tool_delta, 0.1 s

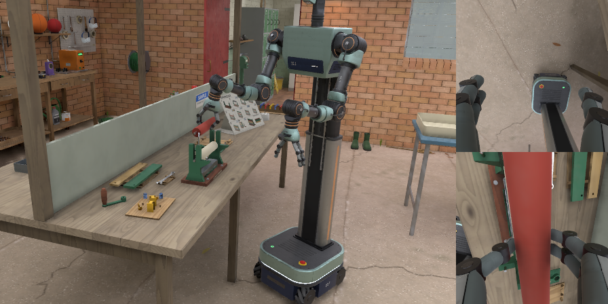R -97 532 2085, -24 97 8, -92 -26 30, 40, tips 0 -28 144, 12 29 146, -12 29 146. L 292 597 1774, 0 100 0, -67 0 74, 126, tips 0 75 145, 12 -74 147, -12 -74 147. Base. Camera 800, 1 31 95, 100 -3 0

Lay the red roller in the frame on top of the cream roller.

R499493526500500500485t500541479i500464486m500463485 L500500500500500500500 B500500500
